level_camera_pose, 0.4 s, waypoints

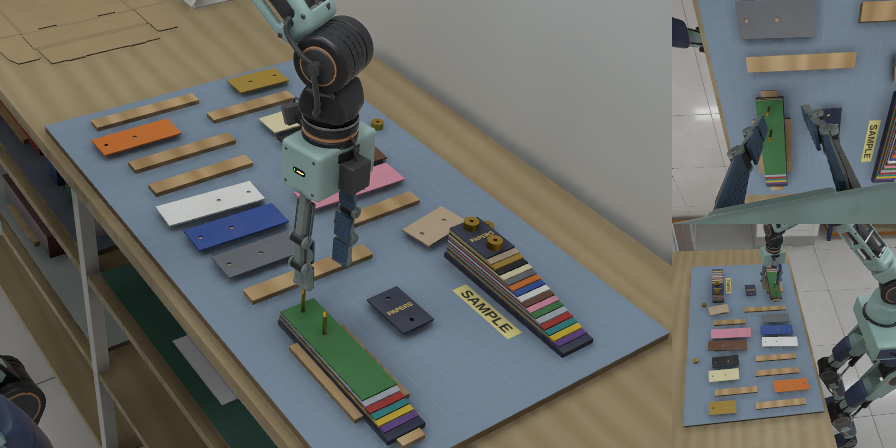R 28 788 979, 1 100 0, 68 -1 73, 55. Base. Camera 894, 3 60 80, 100 -5 0
R507697495501600500568499573055 B500500500

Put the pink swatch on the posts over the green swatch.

R508697519500600499527500596055
